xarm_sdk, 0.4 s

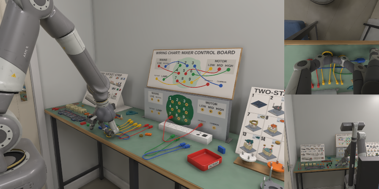R 511 132 10, 23 13 -96, -10 99 11, 0, tips 0 -9 158, 30 117 163, 0 9 160, -30 116 164. Base. Camera 47 -651 416, 65 73 -22, 75 -66 -1
arm.set_servo_cartesian([511.1, 132.2, 10.0, 173.8, 14.1, -175.7])
arm.set_gripper_position(0)
arm.move_thumb(0.0, -8.6, 157.7)
arm.move_index(30.3, 117.0, 163.5)
arm.move_middle(0.0, 9.2, 160.1)
arm.move_ring(-30.3, 116.2, 163.9)
base.move(0.0, 0.0, 0.0)

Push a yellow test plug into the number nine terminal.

arm.set_servo_cartesian([510.9, 132.4, 28.1, 173.8, 14.0, -175.6])
arm.move_thumb(0.0, -4.1, 155.0)
arm.move_index(30.3, 104.1, 172.2)
arm.move_middle(0.0, 0.3, 155.4)
arm.move_ring(-30.3, 103.8, 172.0)
